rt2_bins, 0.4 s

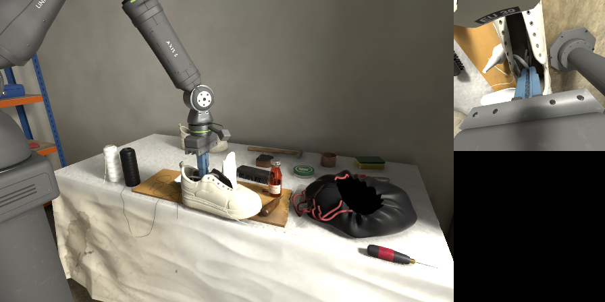R 410 -272 714, -2 0 -100, -100 -4 2, 5. Camera -187 -683 1036, 83 45 -34, 47 -88 -4

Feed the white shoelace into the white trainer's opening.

0 128 131 95 99 125 128 255
